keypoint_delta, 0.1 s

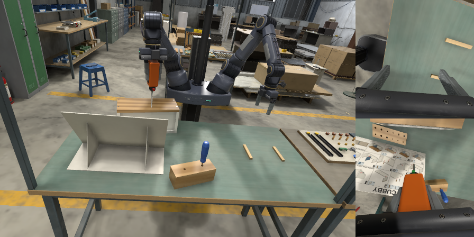R -75 295 860, 7 98 -19, 93 0 36, 42. L 552 480 1068, 0 100 0, 22 0 -97, 104. Base. Camera 682, 5 49 87, 99 -11 0

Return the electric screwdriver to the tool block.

R501498501508501503490501496 L500500501 B538543500
